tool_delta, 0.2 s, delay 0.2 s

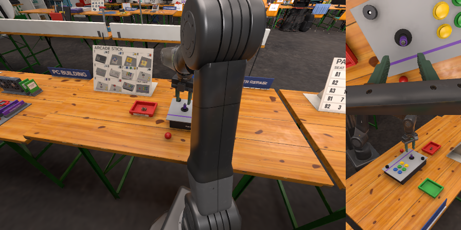R 52 433 592, 0 100 0, 90 0 -44, 50. Base. Camera 569, 0 67 74, 100 0 0

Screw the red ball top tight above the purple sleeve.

R428494510500500417500
